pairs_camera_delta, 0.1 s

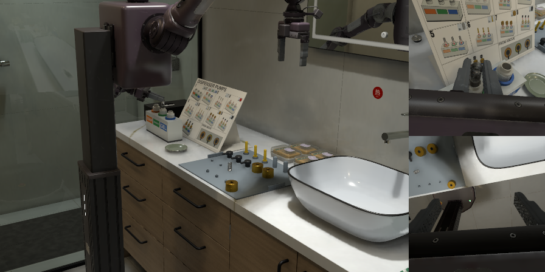R 283 -247 1658, 0 96 29, 44 26 -86, 110. L -211 -183 2512, 94 35 3, -8 29 -95, 17. Base. Camera 746, 0 -96 -29

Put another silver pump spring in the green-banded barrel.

R: position x=+0 y=+0 z=+0 | L: position x=+0 y=+6 z=+2 rotation rx=+0.1 ry=+0.0 rz=+0.0 grip=-2 | base forward=+0 left=+0 turn_left=+0.0
